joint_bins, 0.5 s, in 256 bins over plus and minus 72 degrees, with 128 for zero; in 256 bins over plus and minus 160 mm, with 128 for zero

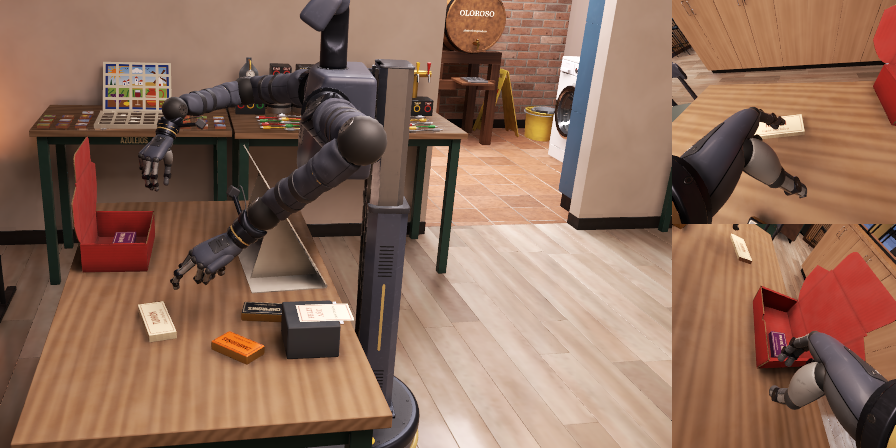R joints 74 50 -83 104 85 -51 -11, 521 -126 147, 0 0 -100, 46 89 0, 41, tips 15 19 124, 24 74 125, 6 75 125, -10 40 66, -21 39 60. L joints 47 103 -95 134 -7 -34 137, 361 382 89, 27 -37 -89, -83 -56 -2, 96, tips 15 11 123, 24 -103 125, 7 -104 125, -10 -40 66, -22 -39 59. Torso joints 682. Base. Camera 197 1906 790, -9 -93 -35, -100 7 5

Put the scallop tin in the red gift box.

128 128 128 128 128 128 128 108 128 128 128 128 128 128 128 128 128 128 128 128 128 128 128 118 145 132 121 154 121 109 255 128 128 128 128 128 128 128 128 128 128 128 128 128 128 128 129 128 128 128
